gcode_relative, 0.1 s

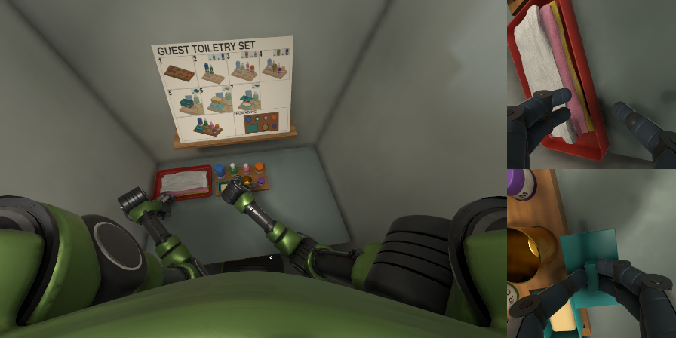R 425 66 878, 5 -7 -100, -100 -5 -4, 7, tips 0 -12 145, 12 12 146, -12 14 146. L 361 417 894, 51 -15 -85, -82 23 -53, 43, tips 0 31 146, 12 -29 146, -12 -30 147. Base. Head 0 60. Camera 98 1 1711, 50 0 -87, 0 -100 0

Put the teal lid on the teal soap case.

T1 G91 G1 X2.4 Y14.0 Z0.4 A0.2 B-0.1 C0.4 S0.0
T2 G91 G1 X-0.1 Y0.3 Z-0.1 A0.0 B0.0 C0.0 S43.7
